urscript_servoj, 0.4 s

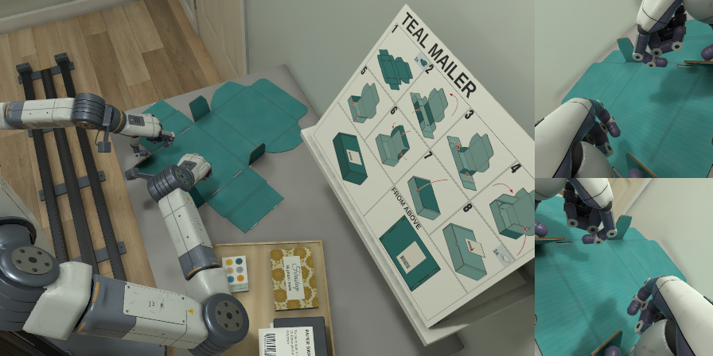R joints 43 35 -71 115 23 -62 44, 483 -24 55, 10 6 -99, 83 55 12, 27, tips 23 18 106, 16 76 108, 6 44 75, -10 40 67, -21 39 60. L joints 16 40 -39 122 23 -64 27, 474 126 55, 11 -6 -99, -89 44 -12, 28, tips 23 -17 106, 16 -76 107, 6 -44 74, -10 -40 66, -21 -39 60. Torso joints 747. Base. Camera 170 -659 1096, 37 41 -83, 74 -67 0
servoj([0.7500, 0.6154, -1.2461, 2.0126, 0.3946, -1.0765, 0.7723]) # right
rq_move(183) # right
set_thumb([0.023, 0.018, 0.106]) # right
set_index([0.016, 0.076, 0.108]) # right
set_middle([0.006, 0.044, 0.075]) # right
set_ring([-0.010, 0.040, 0.067]) # right
set_little([-0.021, 0.039, 0.060]) # right
servoj([0.2778, 0.6928, -0.6886, 2.1354, 0.4043, -1.1189, 0.4744]) # left
rq_move(182) # left
set_thumb([0.023, -0.017, 0.106]) # left
set_index([0.016, -0.076, 0.107]) # left
set_middle([0.006, -0.044, 0.074]) # left
set_ring([-0.010, -0.040, 0.066]) # left
set_little([-0.021, -0.039, 0.060]) # left
set_torso([0.747])
set_base([0.000, 0.000, 0.0000])

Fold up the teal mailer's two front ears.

servoj([0.6841, 0.5764, -1.2688, 1.9259, 0.3050, -1.0014, 0.7817]) # right
rq_move(177) # right
set_thumb([0.018, 0.016, 0.107]) # right
servoj([0.2296, 0.6480, -0.7227, 2.0472, 0.3216, -1.0255, 0.4683]) # left
rq_move(177) # left
set_thumb([0.019, -0.015, 0.107]) # left
set_ring([-0.010, -0.040, 0.067]) # left
